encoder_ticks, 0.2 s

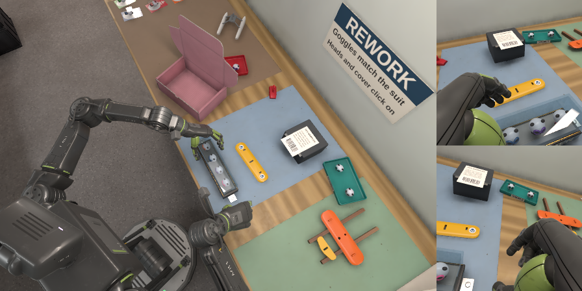R joints 88 62 -63 131 61 -100 101, 455 -241 154, 25 24 -94, 81 -59 7, 25, tips 15 19 124, 15 75 125, 7 43 74, -10 41 66, -22 39 59. L joints 93 30 -79 93 -93 52 -126, 533 -37 147, -18 -52 -83, -93 36 -3, 82, tips 15 2 124, 21 -95 125, 4 -95 126, -13 -95 122, -28 -99 105. Torso joints 454. Base. Camera 304 -312 1044, 28 27 -92, 68 -73 -1
3044,2753,1336,3539,2737,910,3202,25,15,19,124,15,75,125,7,43,74,-10,41,66,-22,39,59,3103,2394,1146,3103,989,2643,614,82,15,2,124,21,-95,125,4,-95,126,-13,-95,122,-28,-99,105,454,0,0,2048

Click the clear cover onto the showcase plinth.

3044,2753,1337,3538,2737,910,3201,26,15,18,124,15,75,125,7,43,74,-10,41,66,-21,39,59,3103,2476,1175,3142,1042,2671,560,82,15,2,125,21,-95,125,4,-95,126,-13,-96,122,-28,-97,106,454,0,0,2048
